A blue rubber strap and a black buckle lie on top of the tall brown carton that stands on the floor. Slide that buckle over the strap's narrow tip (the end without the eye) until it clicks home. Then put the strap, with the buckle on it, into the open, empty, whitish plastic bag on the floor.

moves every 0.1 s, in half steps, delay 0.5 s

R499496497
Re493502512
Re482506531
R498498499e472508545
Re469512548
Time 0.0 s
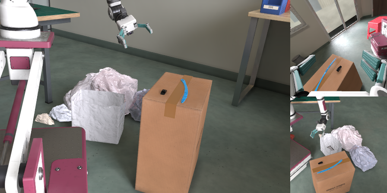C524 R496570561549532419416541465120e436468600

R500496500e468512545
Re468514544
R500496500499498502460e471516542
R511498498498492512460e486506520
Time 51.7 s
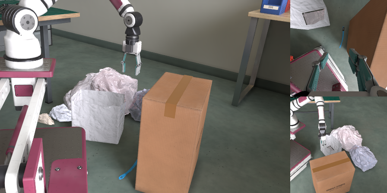C524 R488616584500600499596500472060e425502615

R500534500e498536493
R499536497e499536491
R499534497e499534491
R500524500e495528492
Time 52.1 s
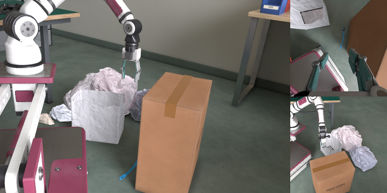C524 R488626584500600499596500472060e427507612

R500508500
hold
hold
hold
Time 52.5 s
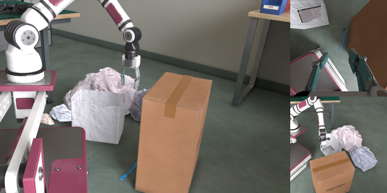C524 R488634584500600499596500472060e427515610

hold
hold
hold
hold
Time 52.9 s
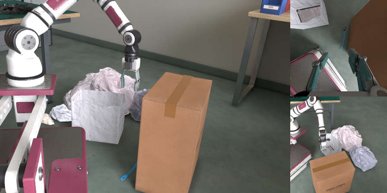C524 R488637584500600499596500472060e426519609

hold
R510542508500500496494
R519586518498502493500
R522604521498502493500
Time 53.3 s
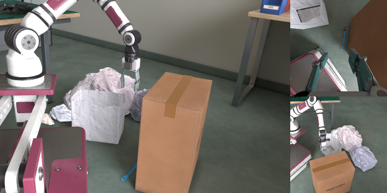C524 R488637584500600499596500472060e426519609

R523600519499500491500
R523602519499500491500
R522600521499502491500
R524602522499502491500
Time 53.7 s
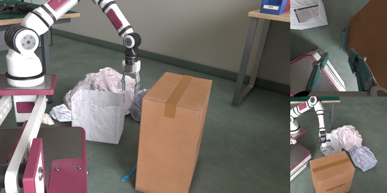C524 R490643586501600499596498471054e428521610

R522600521500500489500
R522600521499500491500
R522600521498502493500
R521594519500502494500
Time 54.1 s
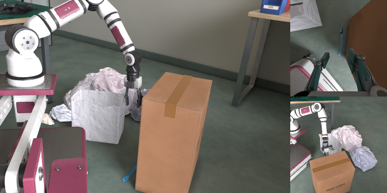C524 R495666590507600497595493471054e437536613

R519588518500500494500
R517586517
R517584517
R518580515
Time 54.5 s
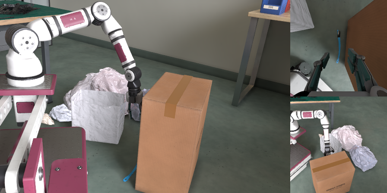C524 R500689595512599496595487470054e445554615

R517582517
R516582519
R515582516
R515582516
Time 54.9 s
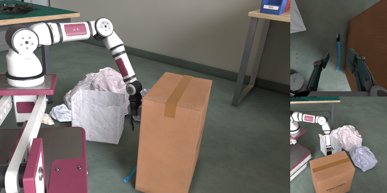C524 R504709598515599495594485470054e448574616

R516578515
R509548510
hold
hold
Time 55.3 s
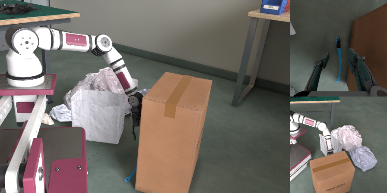C524 R507728602515599495594485469054e447594616

hold
hold
hold
hold
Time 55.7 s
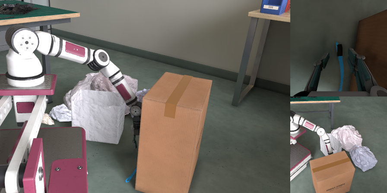C524 R510741604515599495594484469054e444614611

hold
hold
hold
hold
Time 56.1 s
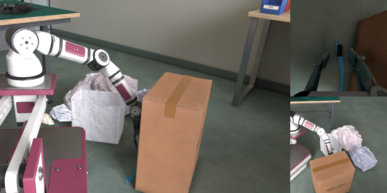C524 R510741604515599495594484469054e444614611

hold
hold
hold
hold
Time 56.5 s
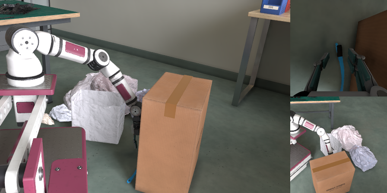C524 R510741604515599495594484469054e444614611

hold
hold
hold
hold
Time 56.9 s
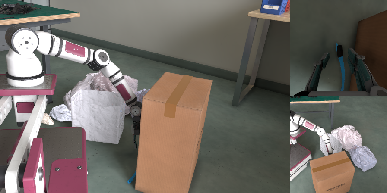C524 R510741604515599495594484469054e444614611

hold
hold
hold
hold
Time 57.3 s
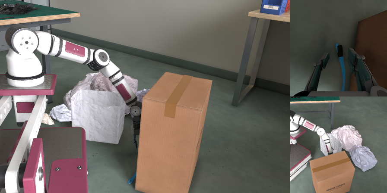C524 R510741604515599495594484469054e444614611

hold
hold
hold
hold
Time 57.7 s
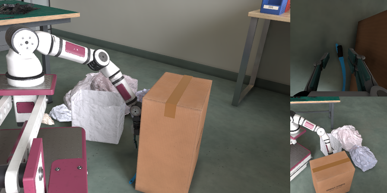C524 R510741604515599495594484469054e444614611

hold
hold
hold
hold
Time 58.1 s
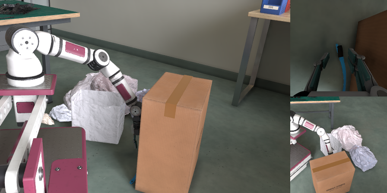C524 R510741604515599495594484469054e444614611

hold
hold
hold
hold
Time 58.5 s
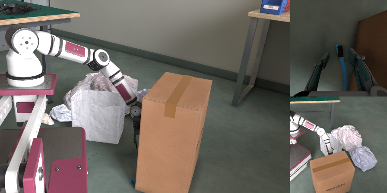C524 R510741604515599495594484469054e444614611

hold
hold
hold
hold
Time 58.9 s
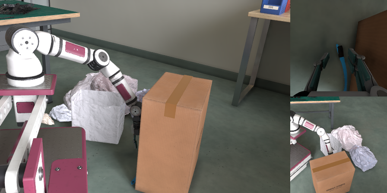C524 R510741604515599495594484469054e444614611

hold
hold
hold
hold
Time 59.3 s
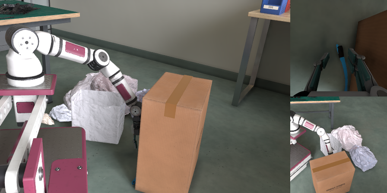C524 R510741604515599495594484469054e444614611

hold
hold
R502498501500498500492
R503502499502496501500
